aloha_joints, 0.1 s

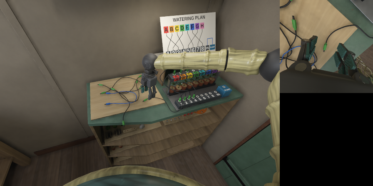R joints 101 20 72 99 98 74 120, 712 78 950, 2 1 -100, -69 -72 -2, 63. Torso joints 667. Base. Camera 131 16 1519, 70 14 -70, 20 -98 0
[1.767, 0.351, 1.261, 1.731, 1.704, 1.293, 2.098, 0.56, 0.667, 0.000, 0.000, 0.000]

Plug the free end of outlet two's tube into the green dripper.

[1.757, 0.340, 1.251, 1.717, 1.710, 1.296, 2.118, 0.56, 0.668, 0.000, 0.000, 0.000]
